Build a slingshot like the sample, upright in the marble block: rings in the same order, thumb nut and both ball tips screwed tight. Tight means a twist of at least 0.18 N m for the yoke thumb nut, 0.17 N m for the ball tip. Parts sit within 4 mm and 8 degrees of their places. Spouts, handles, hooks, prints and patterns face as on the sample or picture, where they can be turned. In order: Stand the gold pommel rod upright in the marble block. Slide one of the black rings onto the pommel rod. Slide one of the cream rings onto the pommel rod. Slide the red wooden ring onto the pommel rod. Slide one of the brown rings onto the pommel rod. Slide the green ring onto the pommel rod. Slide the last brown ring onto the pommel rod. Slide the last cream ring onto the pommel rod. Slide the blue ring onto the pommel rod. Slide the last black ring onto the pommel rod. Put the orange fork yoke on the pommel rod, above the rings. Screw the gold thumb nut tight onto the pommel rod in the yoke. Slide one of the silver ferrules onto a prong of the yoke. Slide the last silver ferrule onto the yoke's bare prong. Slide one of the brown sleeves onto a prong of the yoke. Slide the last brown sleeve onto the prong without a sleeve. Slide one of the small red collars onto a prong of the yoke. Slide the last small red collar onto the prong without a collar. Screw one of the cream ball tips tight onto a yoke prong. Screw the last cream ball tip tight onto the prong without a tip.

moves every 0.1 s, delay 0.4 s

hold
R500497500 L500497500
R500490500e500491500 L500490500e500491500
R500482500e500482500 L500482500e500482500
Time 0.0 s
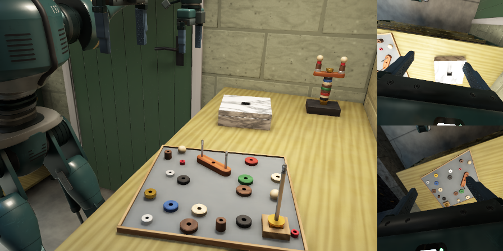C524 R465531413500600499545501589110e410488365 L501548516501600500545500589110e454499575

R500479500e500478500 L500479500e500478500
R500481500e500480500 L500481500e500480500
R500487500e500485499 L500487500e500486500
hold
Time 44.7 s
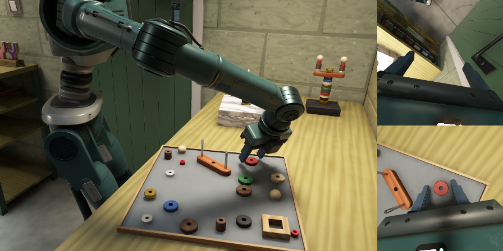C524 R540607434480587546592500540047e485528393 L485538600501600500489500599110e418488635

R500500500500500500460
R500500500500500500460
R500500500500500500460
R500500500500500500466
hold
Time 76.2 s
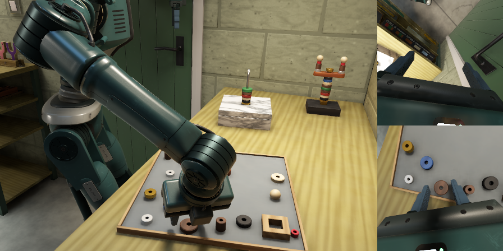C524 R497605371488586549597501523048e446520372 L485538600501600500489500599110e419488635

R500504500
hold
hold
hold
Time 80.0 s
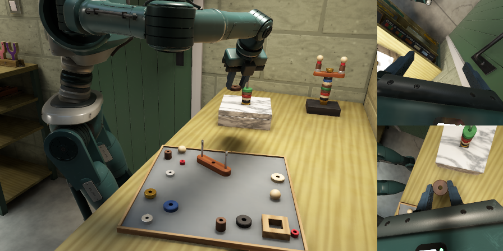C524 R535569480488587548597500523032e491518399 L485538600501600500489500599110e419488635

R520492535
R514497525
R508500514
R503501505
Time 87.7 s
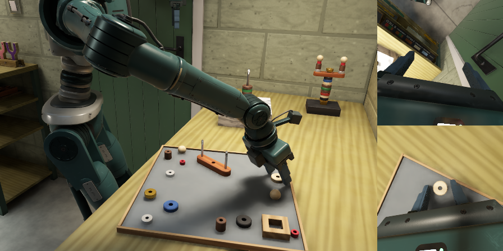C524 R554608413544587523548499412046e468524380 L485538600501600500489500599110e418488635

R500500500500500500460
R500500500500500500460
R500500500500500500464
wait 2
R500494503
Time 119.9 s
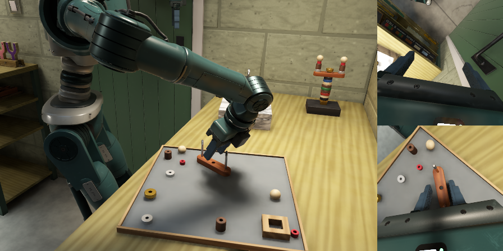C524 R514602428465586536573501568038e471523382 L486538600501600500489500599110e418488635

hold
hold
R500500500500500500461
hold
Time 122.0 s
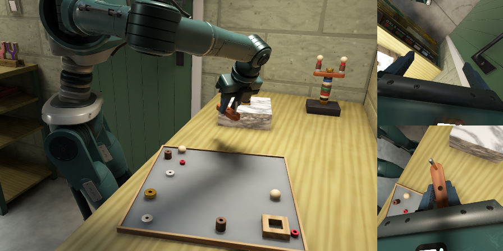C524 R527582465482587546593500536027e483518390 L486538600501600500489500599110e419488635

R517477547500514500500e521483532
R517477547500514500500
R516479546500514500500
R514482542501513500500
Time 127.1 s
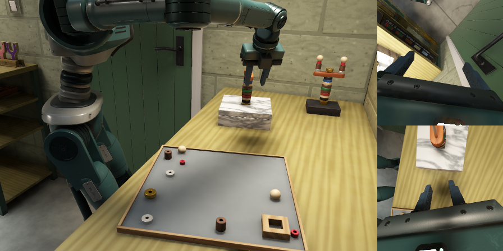C524 R549569478496592539599499512038e498510408 L485538600501600500489500599110e418488635

R480514450494487498500
R476515452494488499500
R473515454494488498500
R470515456494487497500
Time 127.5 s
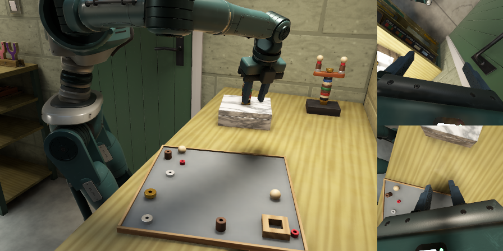C524 R543575456492595529596499530038e490511397 L486538600501600500489500599110e418488635

R467514457495487497500
R465514460495487498500
R462514462495488498500
R460514465496488497500
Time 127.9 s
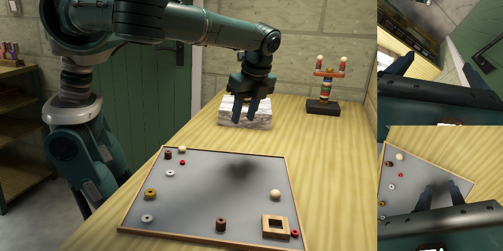C524 R531582435490598519588500547038e478513386 L486538600501600500489500599110e418488635

R459513467496488496500
R457513469496489497500
R455513470496489497500
R454514472497489497500e442507497
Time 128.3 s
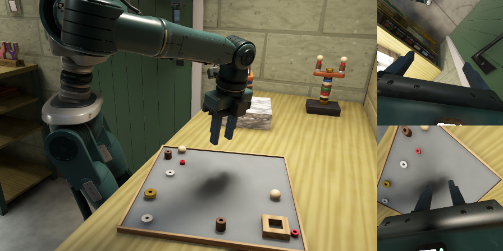C524 R515588419491599510578500563038e461516377 L486538600501600500489500599110e418488635

R454515474497489497500
R457518477497490497500
R462520479498491498500
R475519486499494499500
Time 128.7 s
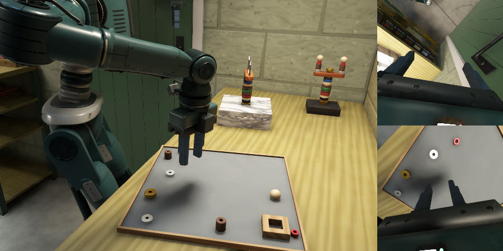C524 R496593406496600504565500576038e438518371 L486538600501600500489500599110e418488635

R486517493499497499500e490500503
R495511497e497502501
R499503499
hold
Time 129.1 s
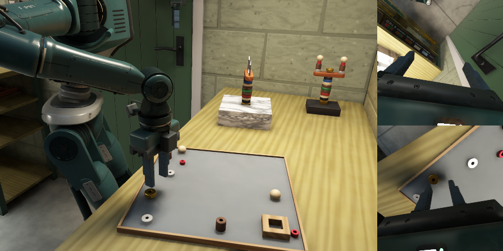C524 R479601397499600500554500584038e415519373 L485538600501600500489500599110e418488635

hold
R500505500
R500510500
R500510500
R501507500
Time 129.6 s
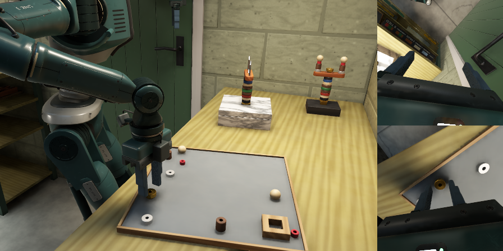C524 R477605395500600500553500585038e412519374 L485538600501600500489500599110e419487635

hold
R500501500
hold
hold
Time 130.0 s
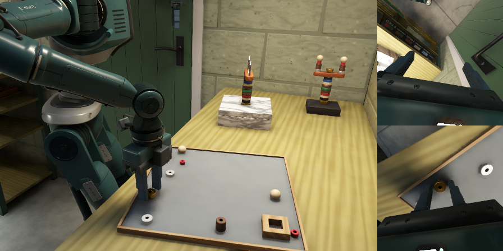C524 R477608395500600500553500585038e414519373 L485538600501600500489500599110e419488635

R500500500500500500462
hold
hold
hold
hold
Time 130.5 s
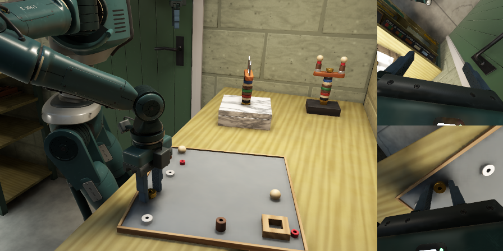C524 R477609395500600500553500585037e415519373 L485538600501600500489500599110e419488635

hold
R502494502500499500500
R506485504500498500500
R515476509500497500500
R526471515500495500500e520504497
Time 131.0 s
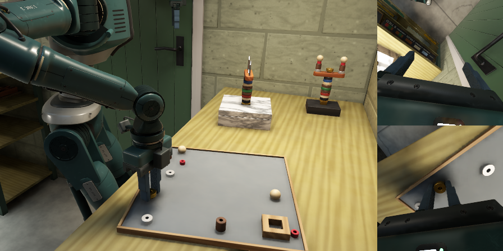C524 R477609395500600500553500585026e415519373 L485538600501600500489500599110e419487635

R535470520500494501500e533505495
R539473522500493501500
R541475524500492500500
R542477525500492499500
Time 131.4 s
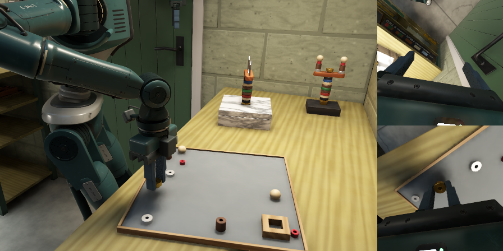C524 R481601398500600500550500587026e416519373 L485538600501600500489500599110e419487635

R541478526500492500500
R540478527500492500500
R539478530500491499500
R538478532500491500500
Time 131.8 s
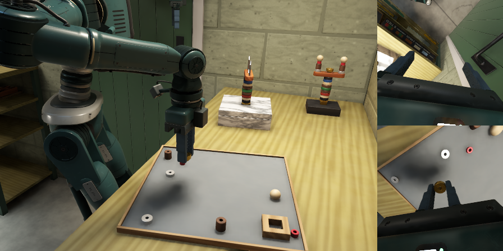C524 R498590407500600499540501592026e433519371 L485538600501600500489500599110e418488635

R536479533500491500500e545486519
R535479535501491500500
R534479537501491499500
R531480539500491499500
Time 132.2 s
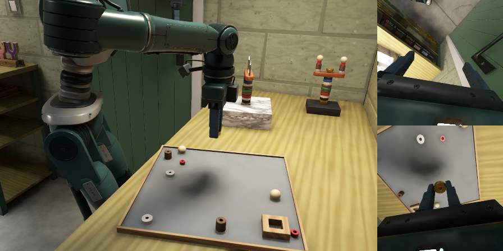C524 R516580419500600499528501596026e454516374 L485538600501600500489500599110e418488635

R528482540500491500500
R527482542500490500500
R525483544500490500500
R522483545500491499500
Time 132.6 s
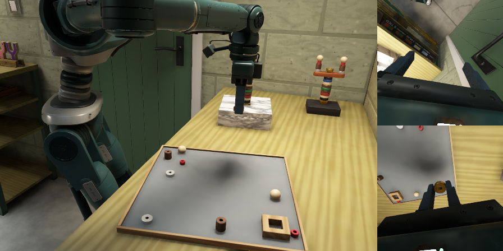C524 R531571435500600500514500599026e474510384 L485538600501600500489500599110e418488635

R520484547500491499500
R518485548500491500500
R515487549500490500500e521490542
R513487550500490499500
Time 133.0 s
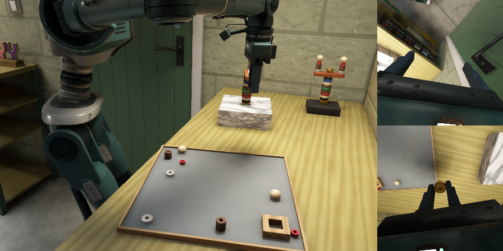C524 R543564453499600499500501600026e490506398 L486538600501600500489500599110e418488635

R510488550500491499500
R507489551501491500500
R506490553501491500500
R505491553500492500500
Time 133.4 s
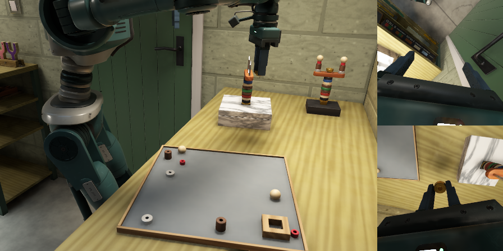C524 R551557474500600499485501599026e501503416 L486538600501600500489500599110e419488635

R503492553500492499500
R503493553500491499500
R502504543500492500500
R501521527500495500500
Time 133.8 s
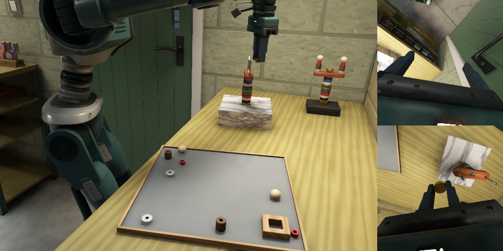C524 R554552496500600499472501596026e507501436 L485538600501600500489500599110e419487635

R502529512
R502525503
R500516500
hold
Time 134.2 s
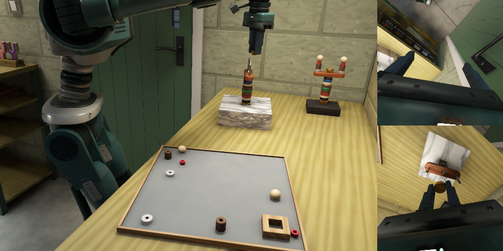C524 R555553517500600499461501592026e507502459 L485538601501600500489500599110e419487635

R500501500
R500500500
hold
R498500499
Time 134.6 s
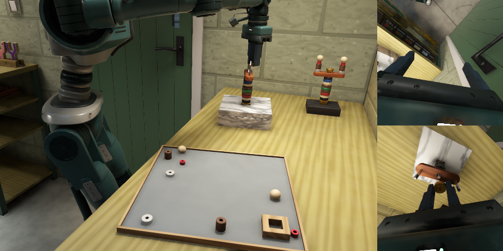C524 R556562518500600499461501592026e508507462 L486538600501600500489500599110e419487635

R493501497
R491502496
R493502496
R496503498
R498506499
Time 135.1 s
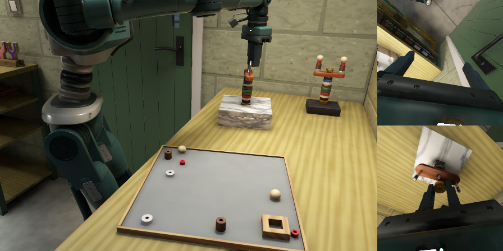C524 R555562518500600499461501592026e508507461 L485538600501600500489500599110e419487635

R499507500
hold
hold
hold
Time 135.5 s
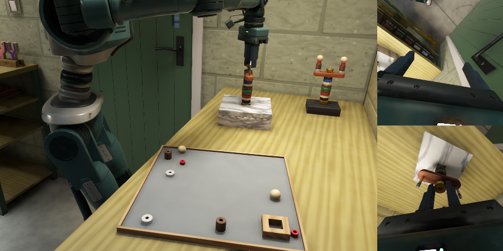C524 R552563517500600499461501592026e508507457 L485538600501600500489500599110e419487635

R500503500
R500506500
hold
hold
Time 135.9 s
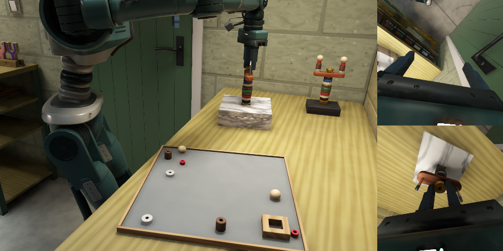C524 R552565517500600499461501592026e509508457 L485538600501600500489500599110e419487635

R500502500500522500500
R500502500500544500500e499496500
R500502500500554500500
R500502500500554500500
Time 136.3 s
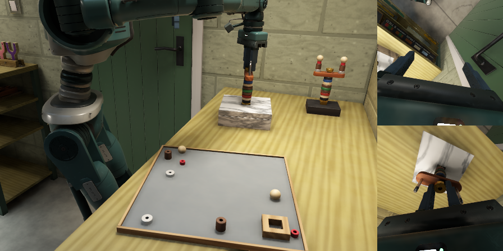C524 R552566517500600499461501592026e509508457 L485538600501600500489500599110e419487635

R500502500500555500500
R500502500500555500500
R500502500500554500500
R500502500500554500500
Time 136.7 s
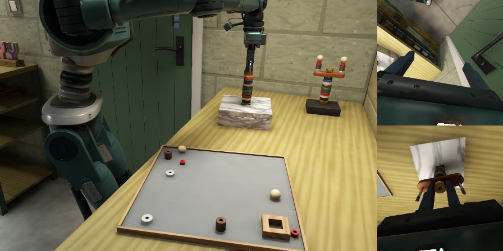C524 R552566517500600499521501598026e508507457 L485538600501600500489500599110e418488635

R500502500500555500500
R500502500500555500500
R500502500500555500500e499494501
R500502500500554500500
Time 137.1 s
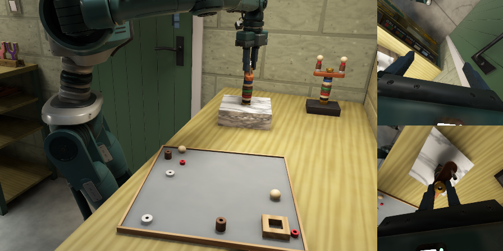C524 R552566517500600499585500553026e508506457 L485538600501600500489500599110e418488635

R500502500500554500500
R501502500500555500500
R501502500500555500500
R500502500500555500500
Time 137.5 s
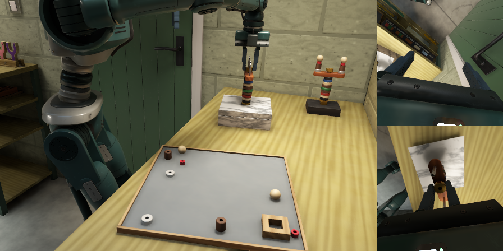C524 R552566517500600499597500475026e508505458 L485538600501600500489500599110e418488635

R500502500500554499500
R500502500500554500500
R501502500500554500500
R501502500500555500500
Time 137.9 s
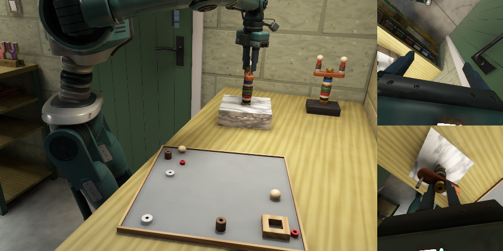C524 R552566517500600499548499412026e508503458 L485538600501600500489500599110e419488635

R501502500500554500500e498493504
R501502500500554500500
R501502500500555500500
R500502500500555499500
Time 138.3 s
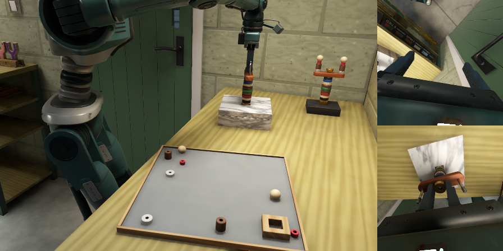C524 R552566517500600499470499404026e507501459 L485538600501600500489500599110e419488635

R500502500500555499500
R501501500500551500500
R501501500500532500500
R501501500500512500500
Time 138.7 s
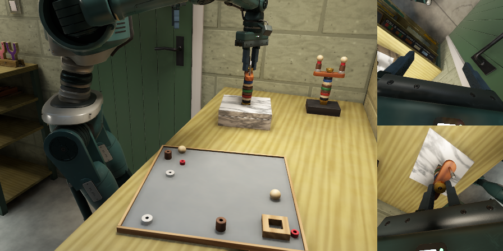C524 R552566517499600499411499455026e507499460 L485538600501600500489500599110e418488635

hold
hold
R500502500500500499510
R500502500500500499508
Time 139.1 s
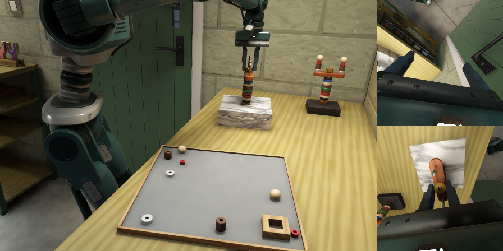C524 R552566517500600499401500512026e506497461 L485538600501600500489500599110e418488635

hold
hold
R500499500500496500500
R500499500500477500500
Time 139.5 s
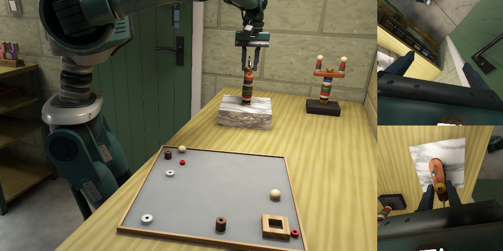C524 R552567517500600499401500513033e506497461 L485538600501600500489500599110e418488635

R500499500500456500500
R500500500500446500500
R500500500500445500500
R500499500500445500500
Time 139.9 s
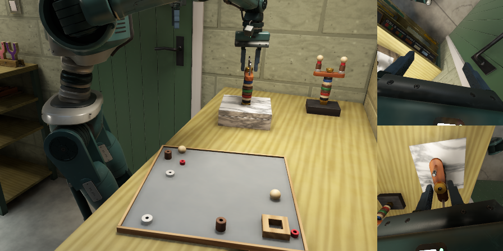C524 R552567517500600499400500506034e506497461 L485538600501600500489500599110e418488635

R500499500500445500500
R500500500500444500500
R500501500500445500500
R500500500500445500500
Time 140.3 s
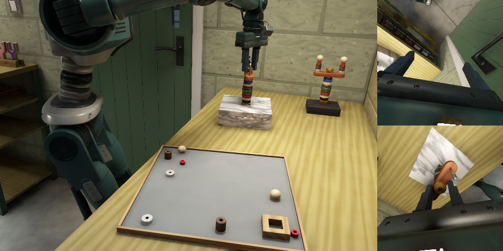C524 R552566517500600499425500434034e507499459 L485538600501600500489500599110e418488635

R500500500500444500500
R500500500500444499500
R500500500500445499500e500500498
R500500500500445500500
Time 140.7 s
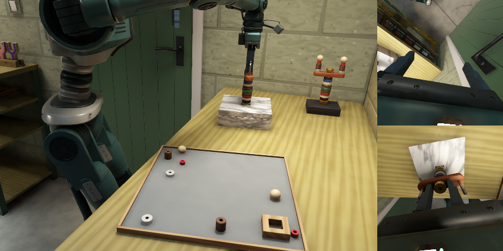C524 R552566517500600499497499400034e507502458 L485538600501600500489500599110e418488635

R500500500500445500500
R500501500500444500500
R500500500500444500500
R500500500500445500500
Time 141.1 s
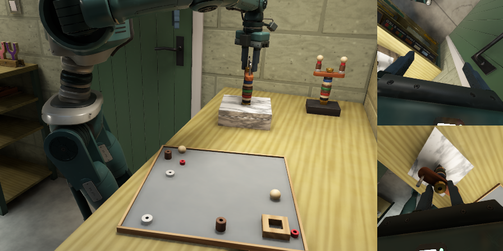C524 R552566517500600499572499430034e508503458 L485538600501600500489500599110e418488635

R500500500500445500500
R500500500499445500500
R500500500500445500500
R500500501500445500500
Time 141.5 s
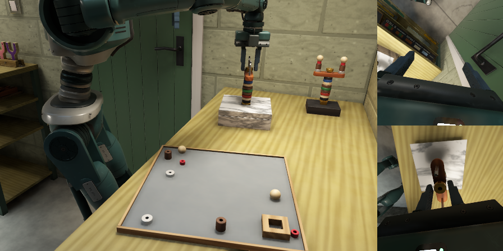C524 R552566517500600499600500505034e508505457 L485538600501600500489500599110e418488635

R500500500500445500500
R500500500500445500500
R500500500500445500500
R500500500500445500500e500498501
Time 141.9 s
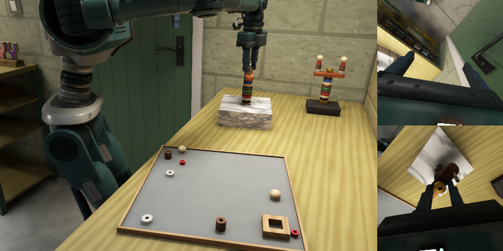C524 R552566517500600499564501577034e508507457 L485538600501600500489500599110e418488635

R500500500500448500466
R500500500500468500500
R500501500500488500500
hold
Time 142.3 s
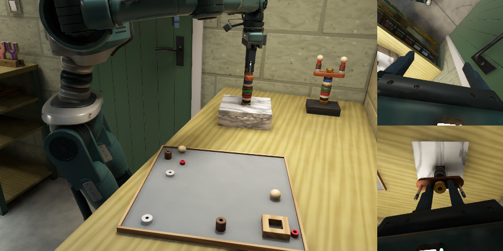C524 R552566517500600499487501599034e509508457 L485538600501600500489500599110e418488635

R500500500500504500500
R500500500500524500500
R500500500500544500500
R500500500500554500500
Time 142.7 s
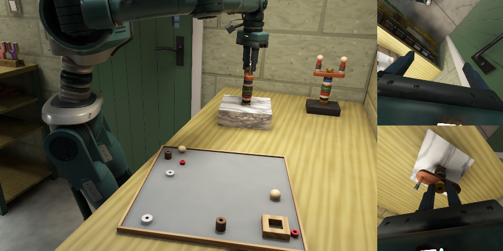C524 R552566517500600499450501586026e509508457 L485538600501600500489500599110e418488635

R500500500500556500500
R500500500500556500500
R500500500500556500500
R500500500500556500500
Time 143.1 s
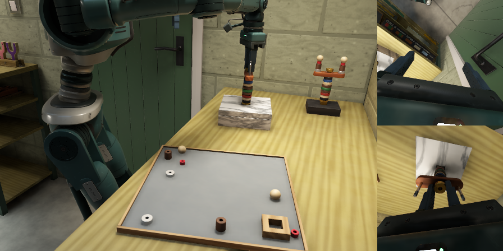C524 R552566517500600499492501600025e508508457 L485538600501600500489500599110e418488635

R500500500500556500500
R500500500500556500500
R500500500500556500500
R500500500500556500500
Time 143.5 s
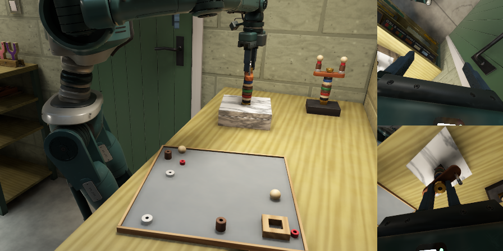C524 R552566517500600499568500573025e508507457 L485538600501600500489500599110e418488635

R500500500500556500500e499494502
R500500500500556500500
R500500500500556500500
R501500500500556500500
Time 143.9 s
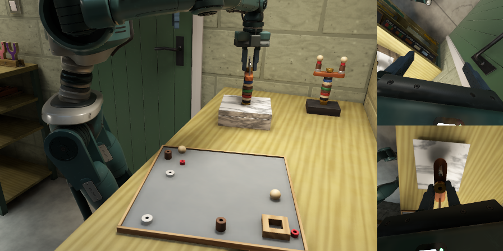C524 R552566517500600499600500499025e508506457 L485538600501600500489500599110e418488635

R501500500500556500500
R500500500500556500500
R500500500500556499500
R500500500500556499500
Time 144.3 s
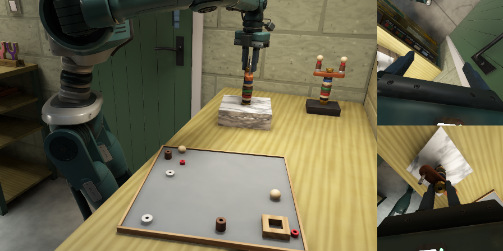C524 R552566517500600499566499425025e508504458 L485538600501600500489500599110e418488635

R501500500500556500500e498493503
R501500500500556500500
R500500500500556499500
R500500500500556499500
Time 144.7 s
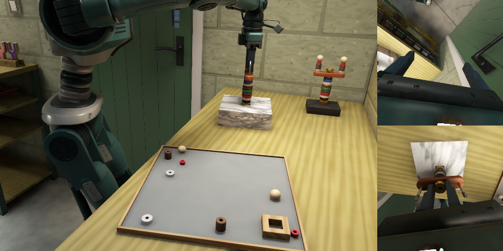C524 R552567517500600499489499401025e507502458 L485538600501600500489500599110e418488635

R501500500500555500500
R501500500500555500500
R500500500500552499500
R500500500500533499500
